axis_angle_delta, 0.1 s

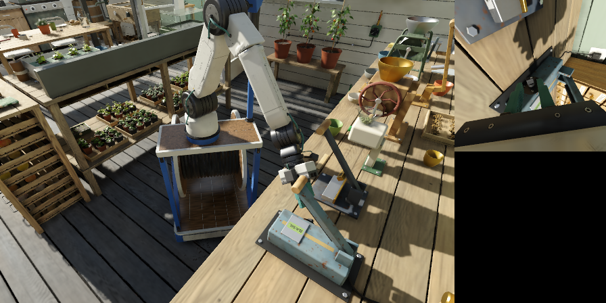R 819 271 66, 75 15 -65, 50 50 70, 28. Camera 1274 -30 674, -77 9 -63, 13 99 -2

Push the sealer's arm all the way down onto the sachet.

position: -0.1 0.1 0.1; rotation: -0.42 0.84 0.34 0.8
